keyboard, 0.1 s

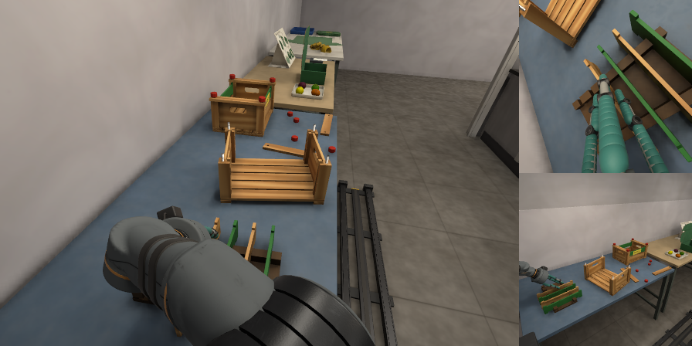R -107 494 425, 11 73 67, 99 0 -16, 40. Base. Camera 1361, 2 56 83, 100 -3 0

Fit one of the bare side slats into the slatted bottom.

> f12 w4
